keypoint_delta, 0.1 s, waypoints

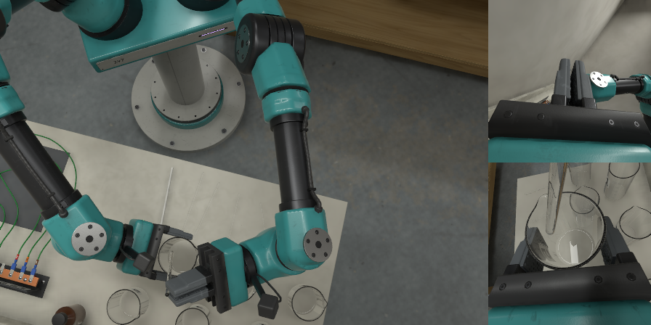R -121 819 9, 84 51 -20, -23 0 -97, 69. L -93 642 -44, -85 -41 -32, -12 -44 89, 4. Camera 1029, 1 97 23, 100 -1 0

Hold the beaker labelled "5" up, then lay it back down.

R499501500499498489503499509 L500530500500502495499498503
